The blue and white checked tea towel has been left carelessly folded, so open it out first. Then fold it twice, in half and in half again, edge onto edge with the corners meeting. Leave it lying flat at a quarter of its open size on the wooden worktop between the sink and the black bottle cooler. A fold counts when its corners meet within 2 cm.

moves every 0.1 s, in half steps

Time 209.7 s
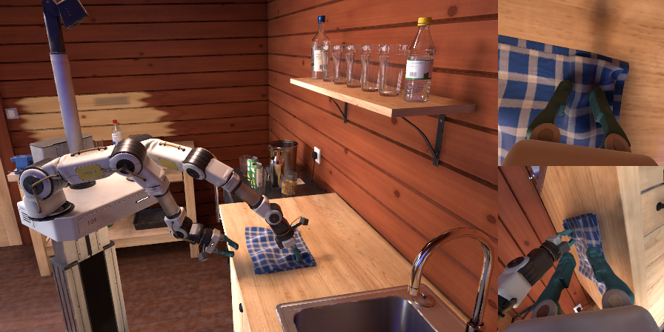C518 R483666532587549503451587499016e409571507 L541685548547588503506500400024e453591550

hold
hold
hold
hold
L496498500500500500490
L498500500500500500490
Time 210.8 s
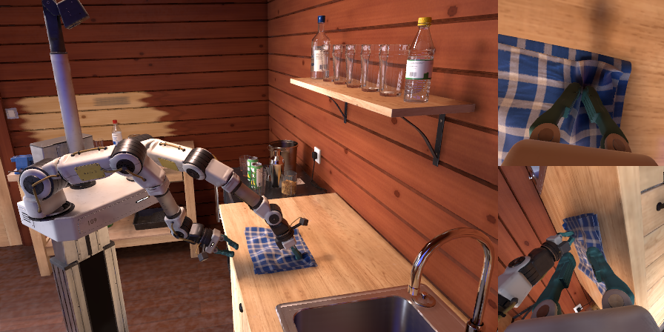C518 R483666532587549503451587499016e409571507 L541685547547588503506500400002e453591550

hold
hold
L498496500
hold
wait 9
L496496500
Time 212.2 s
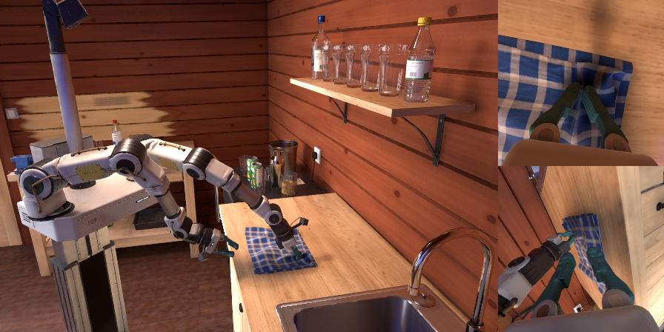C518 R483666532587549503451587499016e409571507 L541685548548588503506500400002e453591550

hold
hold
hold
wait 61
L498488500500498502500
L500478502
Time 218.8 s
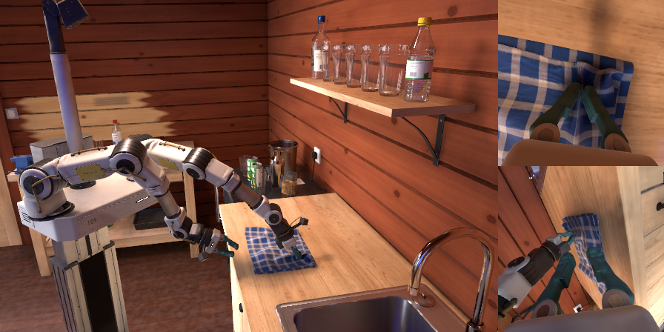C518 R483666532587549503451587499016e409571507 L541685548547588503506500400002e453591549

L504474504
L508480503
L510492505
L506504503
L500512502
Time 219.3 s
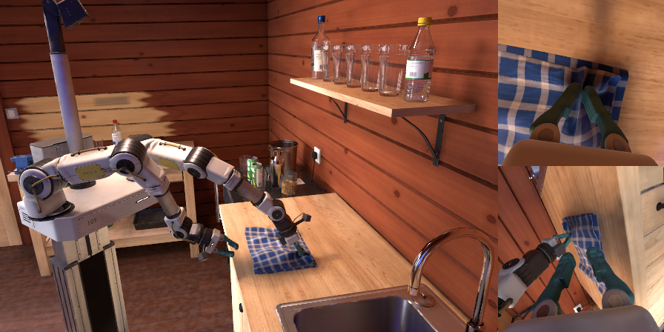C518 R483666532587549503451587499016e409571507 L543682549546589503507500400002e454591551

L496516500
L494514501
L496508498500500500513
L496502498
L498500496500500500521
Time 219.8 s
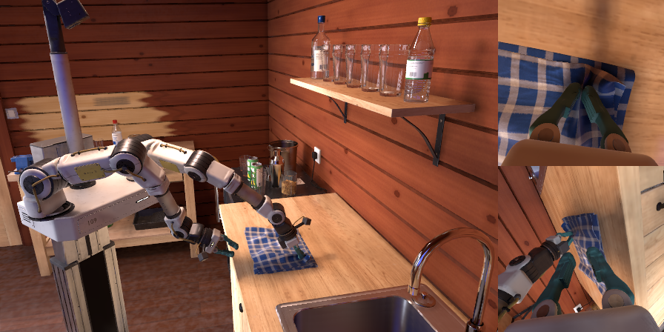C518 R482666532587549503451587499016e409571507 L543685548546589503507500400005e454594551

L497498492
L497500490500500500510
L497500488
L495500488500500500508
L495500486
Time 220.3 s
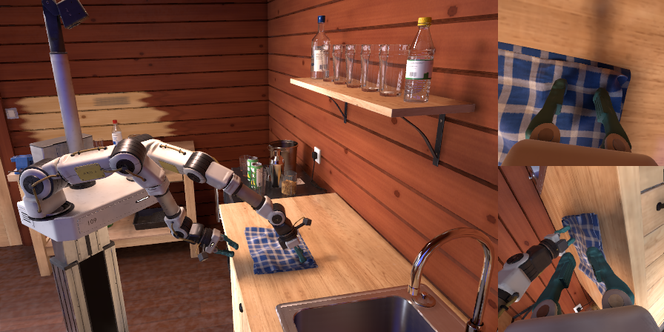C518 R483666532587549503451587499016e409571507 L543685546547588503507500400040e454595551

L497500486500500500509
L497500486
L497500488500502500506
L497500488
L497500488500500500500
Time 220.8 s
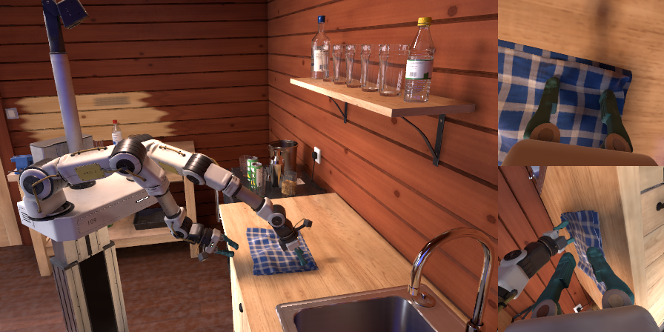C518 R482666532587549503451587499016e409571507 L543685543547588503506500400054e453596550

L497500490
L495500492
L495500494
L495496494
L496478496
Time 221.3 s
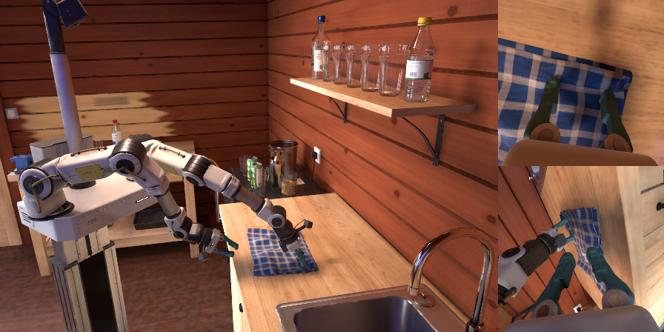C518 R482666532587549503451587499016e409571507 L543685542547588503506500400054e453597550

L496462498
L496456504e497468486
L493460513500498504490
L490458529501498506500
L488452543499496508500
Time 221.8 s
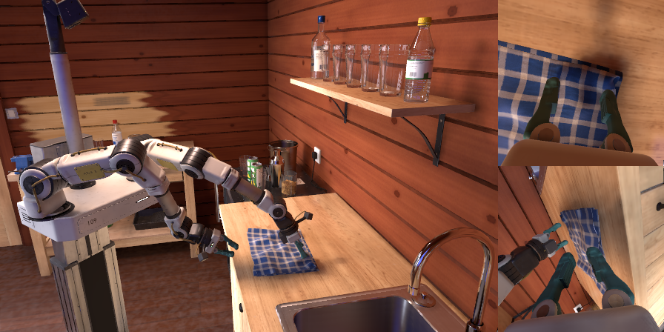C518 R482666532587549503451587499016e409571507 L543676544545589503507500400054e452588547

L483458564499496510500
L481468578499494514500
L479478584499496514500
L478480588499496514500
L476482590499496514500
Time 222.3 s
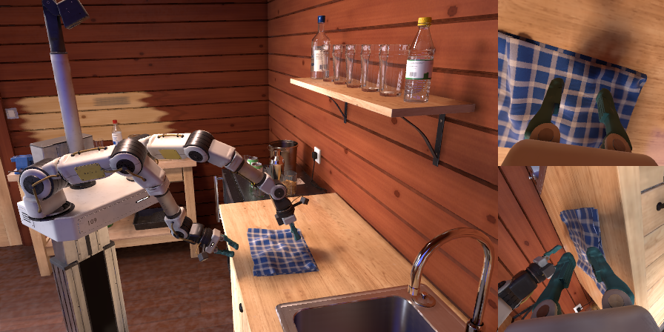C518 R483666532587549503451587499016e409571507 L539669562536593503510500401044e455576554

L476482590499494514500
L477484584499494514500
L481486578499496512500
L483488562499496510500
L488490543
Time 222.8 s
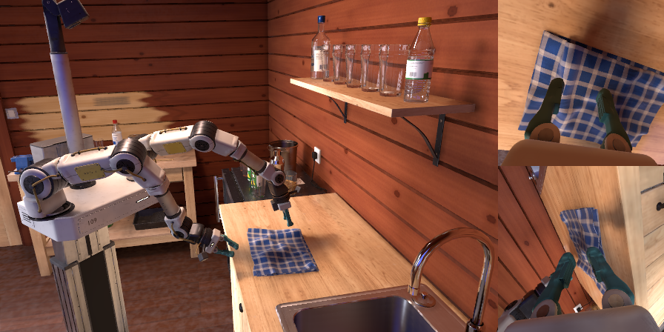C518 R483666532587549503451587499016e409571507 L534666582525597503514499401044e458571564

L492494521500498504500
hold
hold
hold
hold
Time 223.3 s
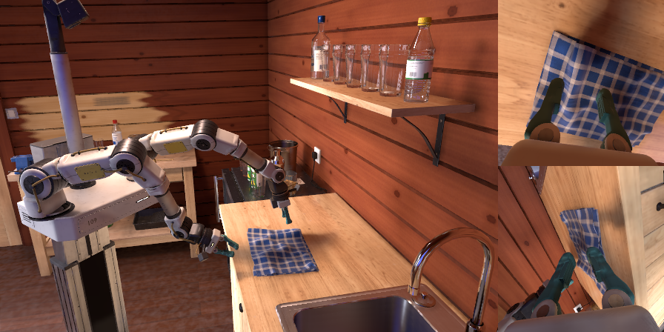C518 R483666532587549503451587499016e409571507 L534665585523597503515500401044e458571565

L502504502500502498504
L508514503502502496500
L515528507501502492500
L519538506501504492500
L523542508501504490500
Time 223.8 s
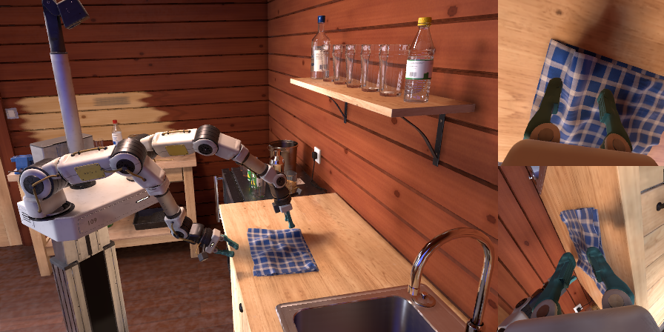C518 R483666532587549503451587499016e409571507 L537670586527596504513500401048e460575567

L523540508501504490500
L517532507501502492500
L510524505501502494500
L504524502500502496500
L500526500
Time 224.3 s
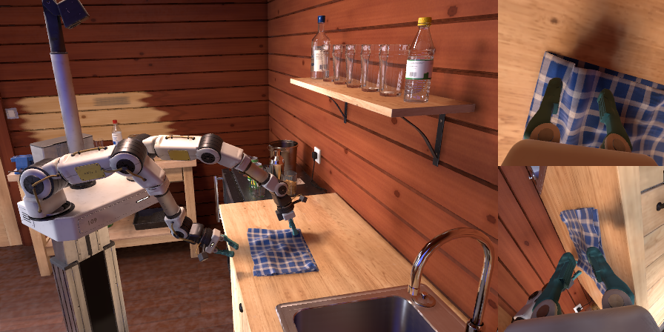C518 R483666532587549503451587499016e409571507 L541679587532595504511500401048e461584571

L498526500
L496522500
L496514500
L496508500
L498504500
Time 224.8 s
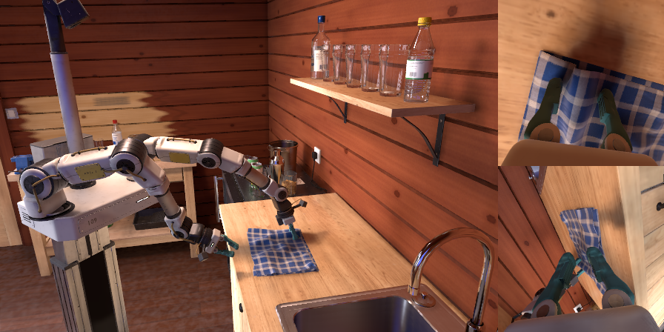C518 R483666532587549503451587499016e409571507 L541685588532595504511500401048e462589572

L498504498
hold
hold
hold
L496502500502500500506
L496504500502500500512
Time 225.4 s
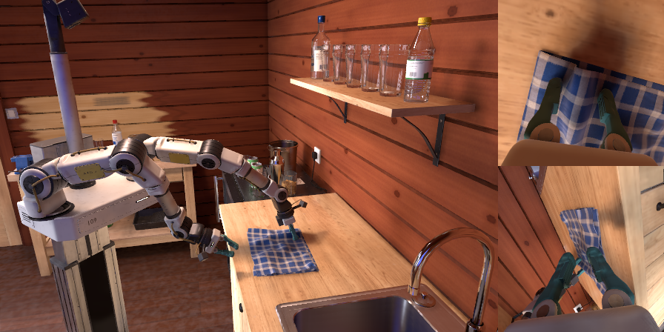C518 R482666532587549503451587499016e409571507 L541685588532594504511500401048e462590572

L494506503
L494506505500500500518
L496504504
L496504504500500500506
L495504508
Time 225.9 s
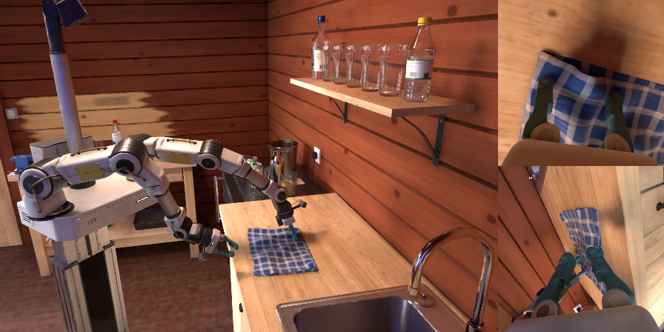C518 R482666532587549503451587499016e409571507 L541686588533594504511500401071e462590573

L495504510
L495504510
L495506510
R498498500 L495506508
L495504507
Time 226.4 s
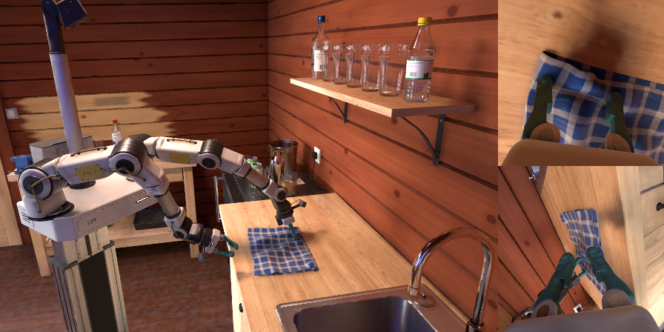C518 R482666532587549503451587499016e409571507 L541686590533594504511500401072e462590574

hold
L496500504e497510490
L494482503e499492486
L494464503e499470488
L494454501
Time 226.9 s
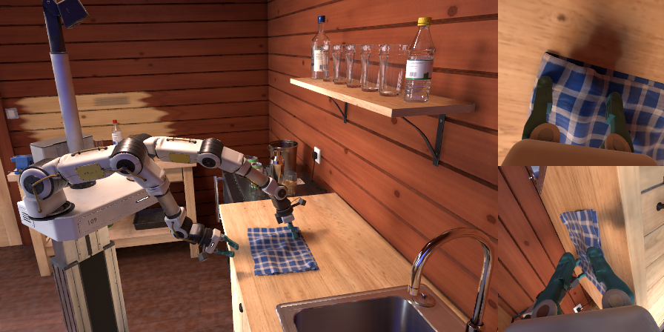C518 R483666532587549503451587499016e409571507 L541683591533594504511500401072e462588572

L490458499500500502500
L484450497499500506500
L478438498499498510500
L466430501499498512500
L454430502499496512500
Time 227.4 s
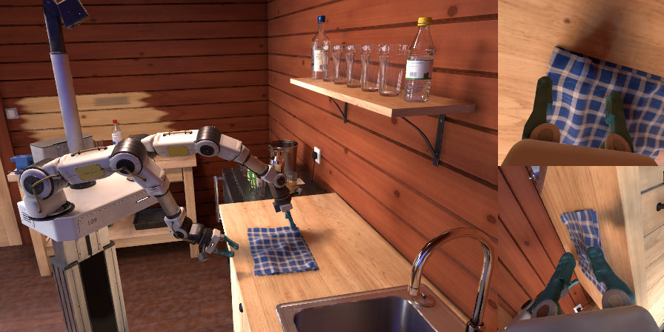C518 R483666531587549503451587499016e409571507 L537670590528596504512500401072e460575569

L446434505497496514500
L448440505499496514500
L460452503499498512500
L472466500499498508500
L484484501
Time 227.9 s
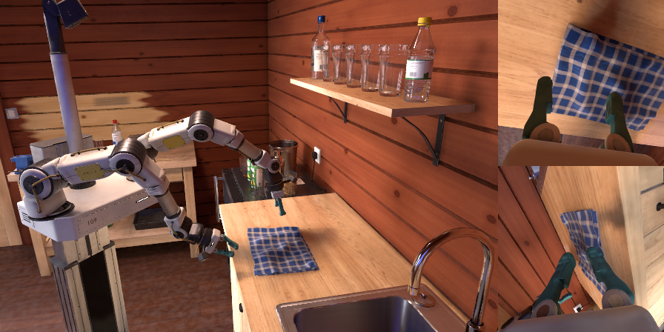C518 R482666531587549503451587499016e409571507 L527657591519598503514500401072e456562567

L492492501
hold
hold
R494492499500500498540 L488492503
R490486497500500498540 L478484506502500498500
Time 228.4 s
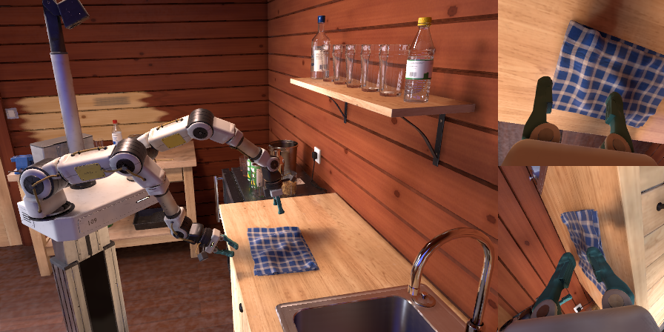C518 R482665531587549503451587499016e409571507 L525656591518598503515500401072e455561567

R482476496500500500540 L461470511501500494500
R475468494500500500540 L445460515501500492500
R469458491500500498540 L429450520501500490500
R465452491498500498540 L422444523501500490500
R465450489498500500518 L416440525503500490500
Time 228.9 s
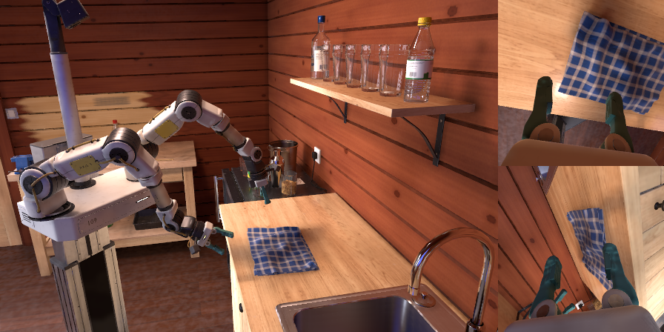C518 R477658530588548502452588499056e406562505 L513647595525597504515500401072e446545568

R467450491e478448500 L416440525503500490500e433426516
R469456491 L424446523501500490500e435438516
R473460492500502498500 L435454520501500492500e441450519
R479472494 L453468514502500496500
R488480497 L469478509502500498500
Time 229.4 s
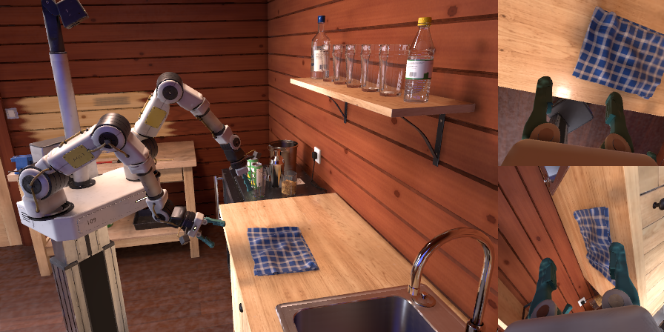C518 R470647528588548501452588498072e401552504 L495635600533594505514500401072e430530573

R494490497 L482488504
L492494503
hold
R496498500
hold
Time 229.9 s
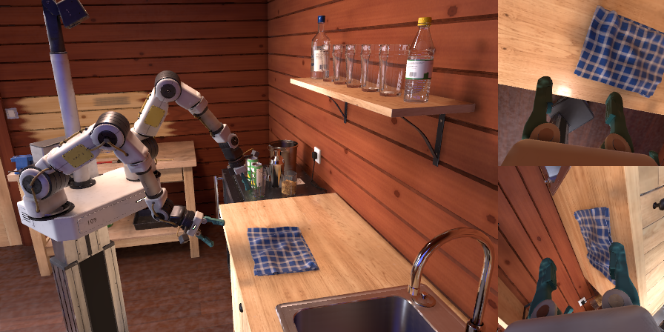C518 R469647527588548501452588498072e400551504 L494634601533594506515501401072e428528574

hold
hold
hold
hold
hold
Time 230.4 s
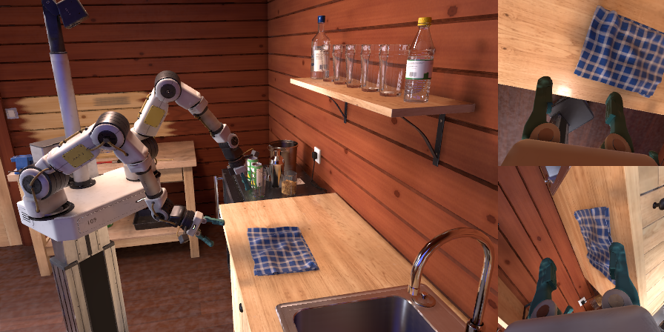C518 R469647527588548501452588498072e400550504 L494634601533594506515501401072e428528573

hold
hold
hold
hold
hold
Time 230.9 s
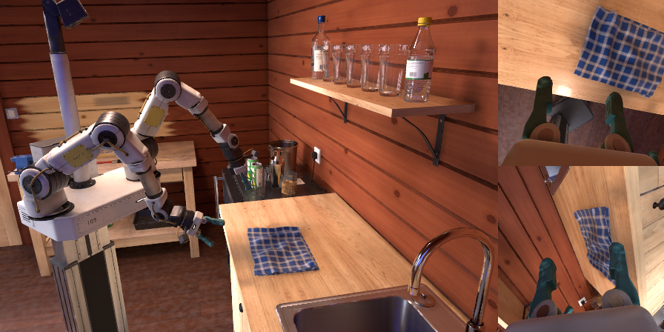C518 R469647527588548501452588498072e400550504 L494634601533594506515501401072e428528573

done
